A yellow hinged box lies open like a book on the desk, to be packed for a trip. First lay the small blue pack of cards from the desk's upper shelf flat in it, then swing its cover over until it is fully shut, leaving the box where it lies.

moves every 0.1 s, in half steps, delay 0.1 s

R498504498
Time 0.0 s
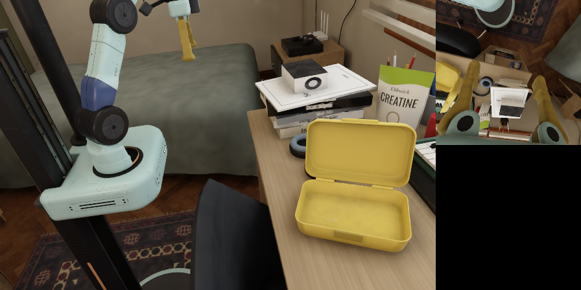C533 R472559450500600500497500600100e443525415

R498508498
R500518498e502516502
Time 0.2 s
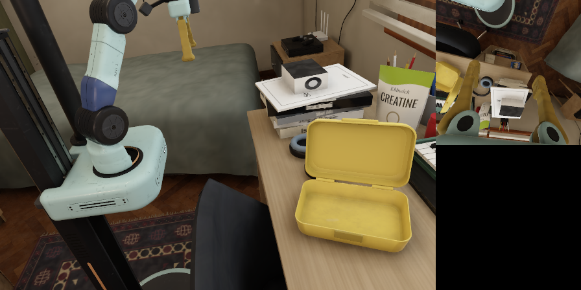C533 R472559450500600500497500600100e443525415

R500530498e504532504
R498544498e500540500
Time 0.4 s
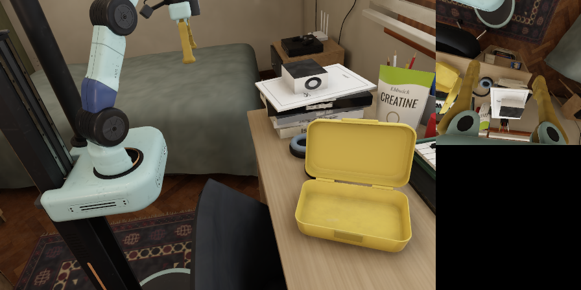C533 R472561450500600500497500600100e443526415

R498554500e496538496
R498554498e496538496
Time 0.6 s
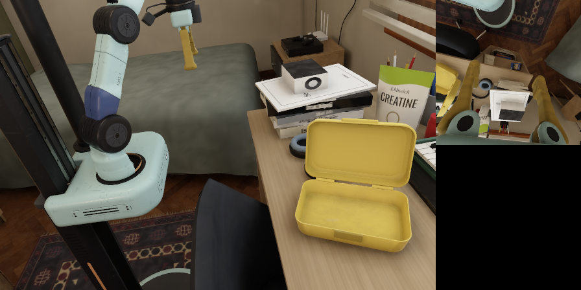C533 R472566450500600500497500600100e443530415

R500548498e500540500
R500544498e502542502
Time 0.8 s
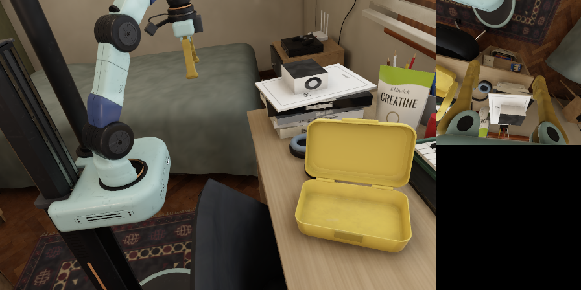C533 R472572450500600500497500600100e442534414

R498544498e502542502
R498544498e502542502
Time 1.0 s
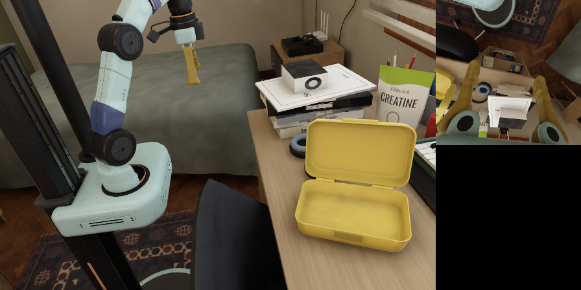C533 R472576450500600500497500600100e442538414

R498544498e502542502
R500544498e502542502
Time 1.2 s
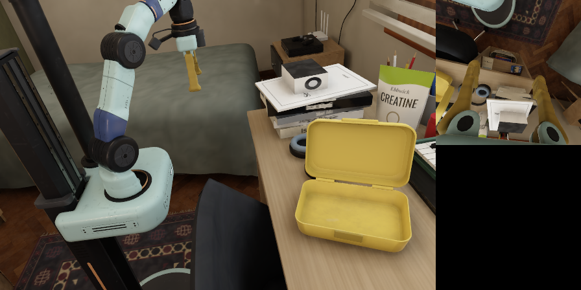C533 R472581450500600500497500600100e442543414

R500544498e502542502
R500542498e502542502
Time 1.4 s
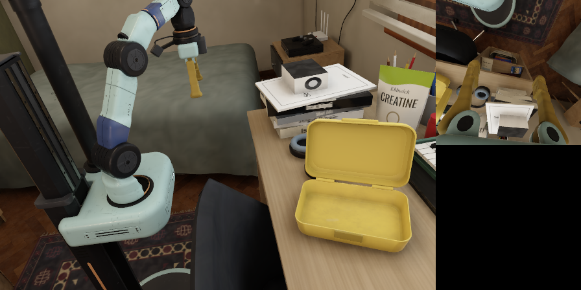C533 R472585450500600500497500600100e442547414

R498542498e502542502
R498540498e504544504
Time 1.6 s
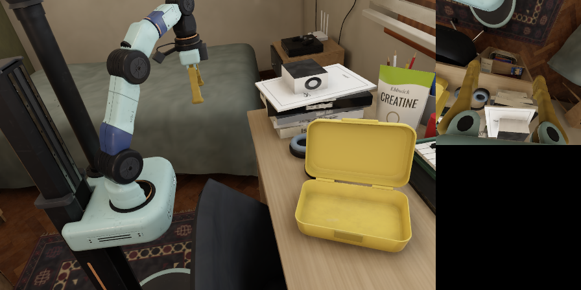C533 R472589450500600500497500600100e442551414

R498530500e506546508
R500516500e506528508
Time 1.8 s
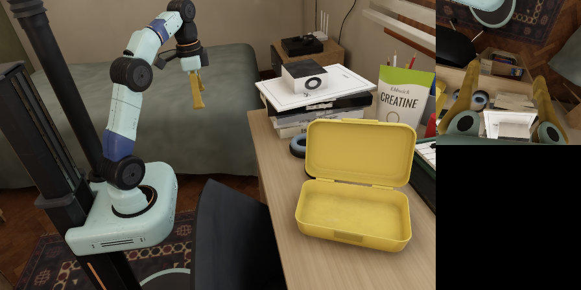C533 R472593450500600500497500600100e443556414

Re502508502
hold
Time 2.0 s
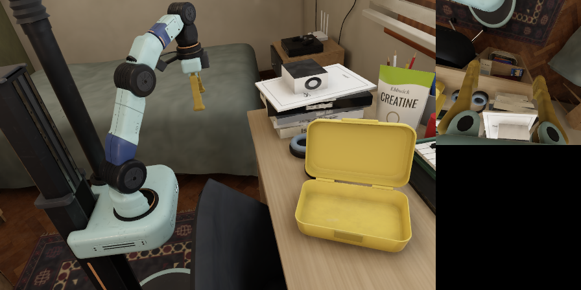C533 R472594450500600500497500600100e443560415

hold
hold
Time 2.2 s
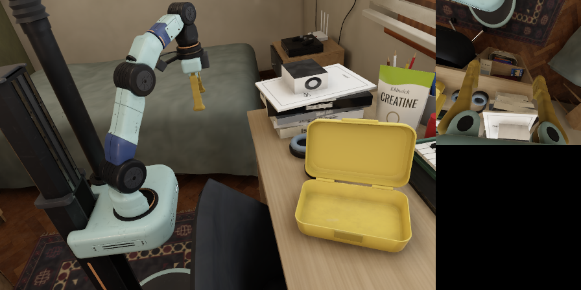C533 R472594450500600500497500600100e443559415

R508530508498500494500
R519556519498498488500
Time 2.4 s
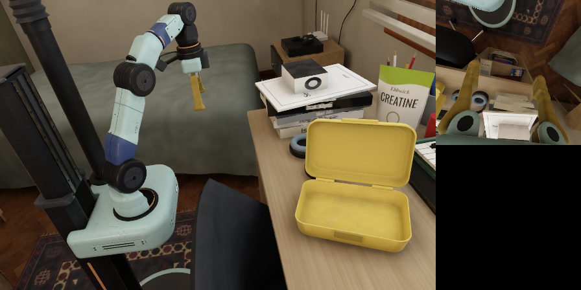C533 R472594451501600500497500600100e443559415

R529578527497496482500
R535592533497496478500
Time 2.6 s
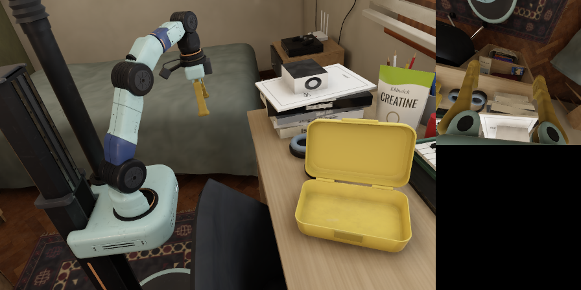C533 R475601453506600499496501600100e442559415

R535600535499494474500
R535602535501494472500
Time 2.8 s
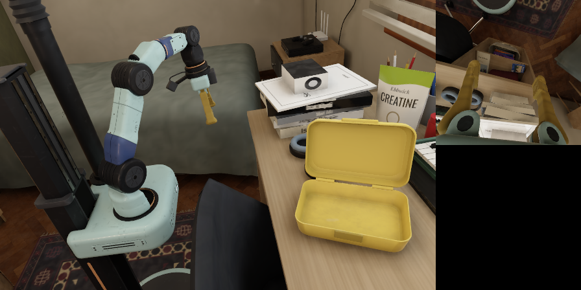C533 R479611457514599497494504600100e442559416

R535602531501494472500
R537600529501494472500
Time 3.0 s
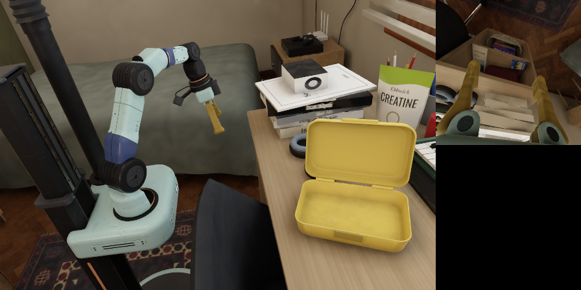C533 R482622460524597497493505600100e441560418

R537602529503494472500
R537602529503494474500
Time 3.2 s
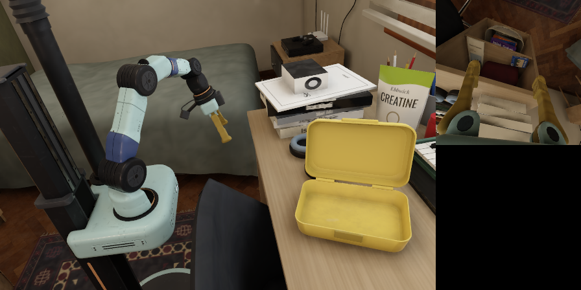C533 R486633463533594497491506599100e442562422

R535602527505494476500
R535604525507492476500
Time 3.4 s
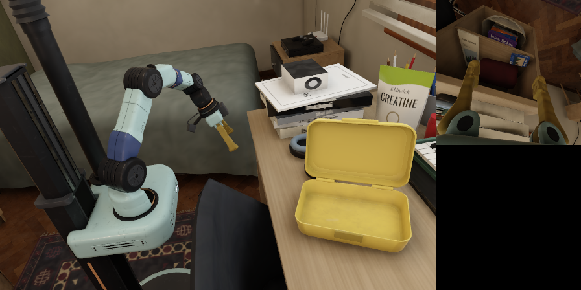C533 R490644466542591498490506599100e444566426

R535604525509490478500
R537602527509490482500
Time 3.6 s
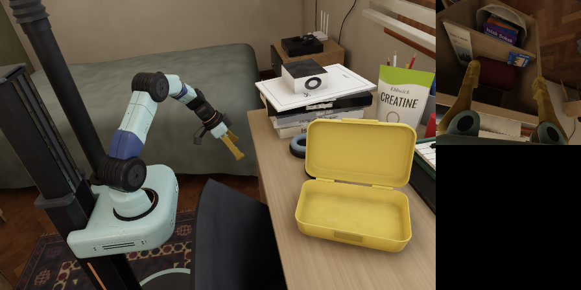C533 R494655469549587501487505599100e446572431

R541598527509490484500
R547594526509490484500
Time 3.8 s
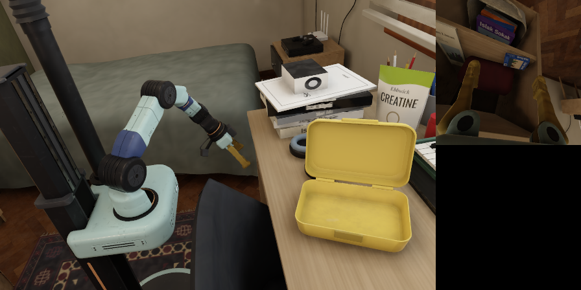C533 R498665472554584505484504599100e448579436

R547578522508492486500
R543560518508494486500
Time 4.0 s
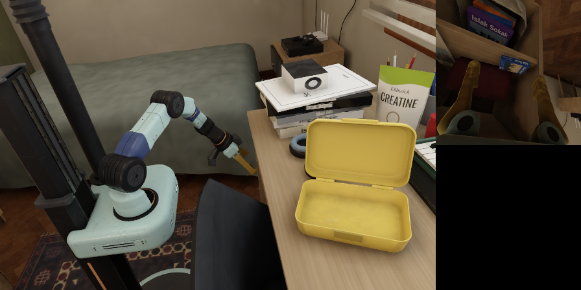C533 R503675474558581509481503598100e451588439

R532538513506496490500
R520522509504496494500
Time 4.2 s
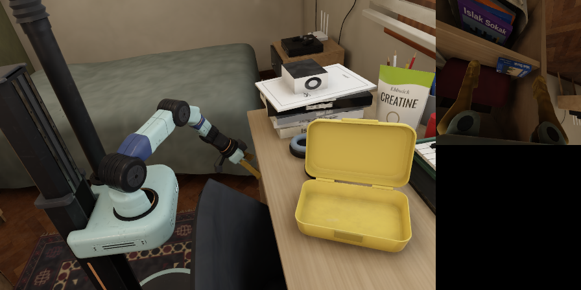C533 R507680476561578512480501598100e454596440

R512510504
hold
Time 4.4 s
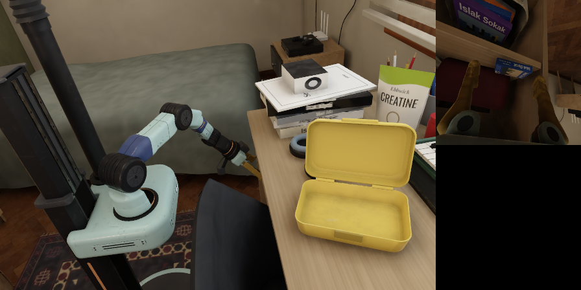C533 R509682476562577513479501598100e455599440

R500504500502500498500
hold
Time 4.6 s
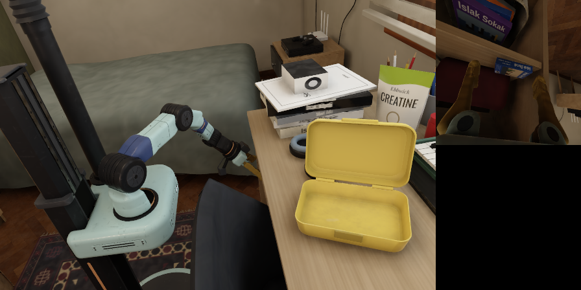C533 R509682476562577513479500598100e455600440

R500502500
hold
